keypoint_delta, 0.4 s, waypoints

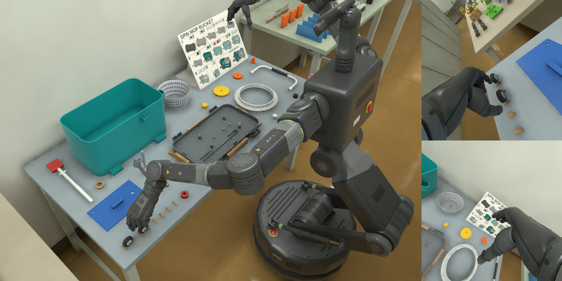R 125 721 1433, 0 100 0, -75 0 66, 96, tips 15 -12 123, 21 106 124, 4 106 125, -13 107 122, -28 104 102. L -242 1081 678, 0 100 0, 65 0 76, 42, tips 15 -8 125, 15 -85 126, 6 -44 74, -10 -40 66, -21 -39 59. Base. Camera 1848, 0 71 71, 100 0 0

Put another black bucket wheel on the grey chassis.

R500500500 L499530500496500496504500505t500496500i500504500m500500500r500500500l500500500 B500500500
